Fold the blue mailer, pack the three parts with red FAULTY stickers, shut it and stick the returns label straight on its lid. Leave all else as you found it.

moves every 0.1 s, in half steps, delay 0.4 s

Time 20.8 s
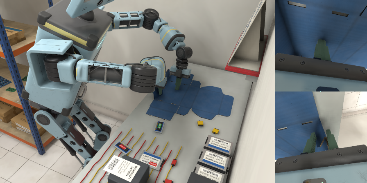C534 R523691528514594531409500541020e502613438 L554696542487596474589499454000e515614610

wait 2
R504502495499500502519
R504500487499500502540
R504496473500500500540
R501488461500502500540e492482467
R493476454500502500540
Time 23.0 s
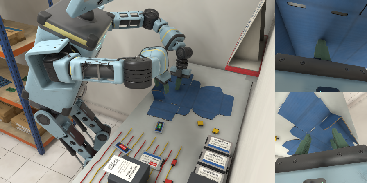C534 R529673508518596521444493582060e498599425 L554696541487596474589499454000e515614610

R535510479500536509500
R536512477500538509500
R536514477499538506500e505504512
R536514477499536506500e506504514
R536518477498536508500e506510514
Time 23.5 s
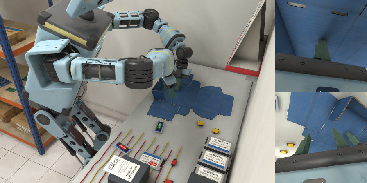C534 R538675503517598514476491597060e499601426 L554696541487596474589499454000e515614610

R533522478498536508500e507512517
R528528480498536508500
R526528484499538506500
R522534486499538506500
R519536489499534506500
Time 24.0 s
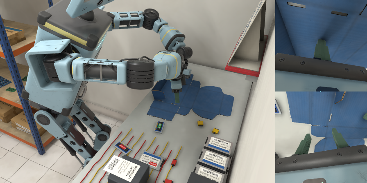C534 R547679497513599507511492599060e500604430 L554696541487596474589499454000e515614610

R511538492500522504500
R505536498499508502500
R503538499
R502536501e501514507
R503536499e501514507
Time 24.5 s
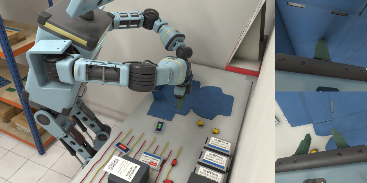C534 R552688493509600503541494591060e501610433 L554696541487596474589499454000e515614610

R502530501
R500520500
R502510501
hold
hold
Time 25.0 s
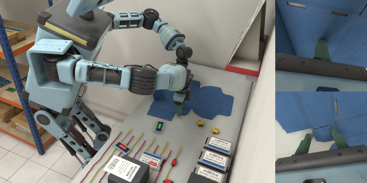C534 R552697493509600502542494591060e502614436 L554696541487596474589499454000e515614610

R513508511
R522504520503498499500
R522496520
R512486512
R511472514504498495500
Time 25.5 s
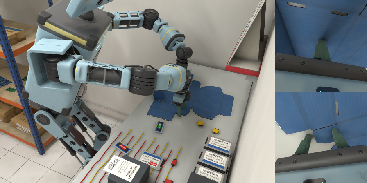C534 R552697494508600501542495591060e502615437 L554696541488596474589499454000e515614610

R511464519507498495500
R514460527512500490500
R515460537516500486500e500478491
R522468551522500482500e499486493
R526482564525502481500
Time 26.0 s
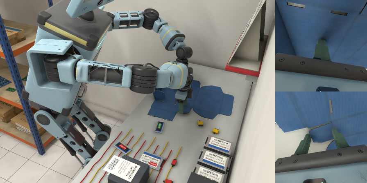C534 R555692496510599503540493591061e502613438 L555696542488596474589499455000e515614610

R530498575528502480500
R531514582530500479507
R532538585530500479500
R527568571526502484500e504552524
R519592543515502492500e503556526
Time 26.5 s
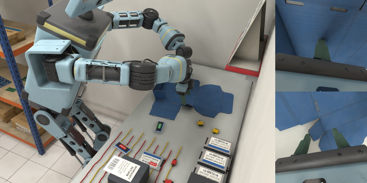C534 R560681505524596515540477589062e502609437 L554696542488596475589499455000e515614610

R519562525
R512520512
hold
R504502502
hold
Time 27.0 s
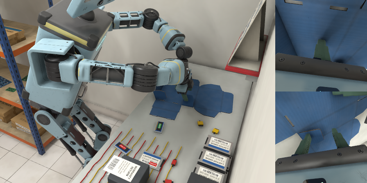C534 R565691520534590529537459583060e503618445 L554696542487596475589500455000e515614611

hold
R502498496
R499474488496498505500
R494446477491498509500 L495516496497500501500
R486428464486498515500 L492482498495500496500
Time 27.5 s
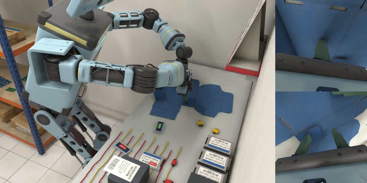C534 R565691521535589530537458583060e503618445 L554696542487596475589500455000e515614610

R476430457480498519540e498440490 L487442500494498490540
R449448459484498514500e494446472 L481410506493496488540
R418476467491500505500e487458449 L470412516493496488540
R408494466496502500500e482468438 L450440529495496488531
R408494466496500498500e478468440 L434466539495498488500
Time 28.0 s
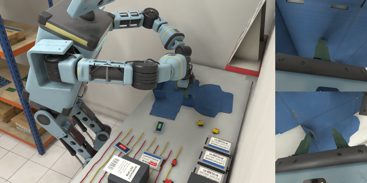C534 R563677513526595520539471587067e503608441 L553690542491596472589496455000e514611615

R407492468496500498500e477470447 L424494545494498490500
R406492469496502500500e478474454 L427520544494496490500
R406498469496502500500e478478458 L453554528495496488500
R411504468 L487572509495498488460
R426532470496500500500 L500556500496500494460
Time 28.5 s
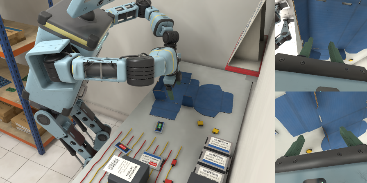C534 R539673504526596515539476589100e498598426 L539676550503594467589482459044e501602633

R444564477496500500500 L502524501498500499460
R469584487e507546499 L502502501500500500470
R487588491e510552507 Le501496498
R495558496
R500520500
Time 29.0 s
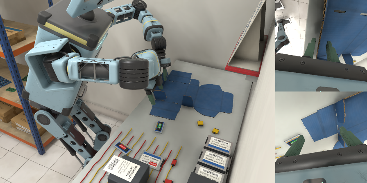C534 R518679495527596511539479590100e494598417 L533688554511592463588474461016e497608639

hold
hold
hold
hold
R498500499
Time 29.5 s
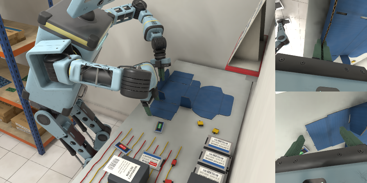C534 R517691494527596511539479590100e495605418 L533688554511592463588474461003e497607639

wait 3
L500470500
L500444500
R497500496 L500456500
R498500495500498500500
R506498514503498499500 L500500500
